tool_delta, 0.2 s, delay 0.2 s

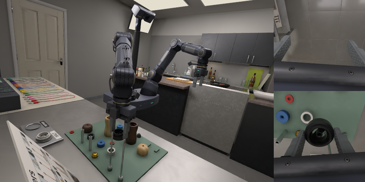R -39 301 482, 0 100 -1, 84 0 -54, 55. L 462 152 965, 0 100 0, 71 0 71, 110. Base. Camera 1291, 3 25 97, 99 -11 0

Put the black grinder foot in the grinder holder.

R474397504500500509490 L500500500500500500500 B500500500
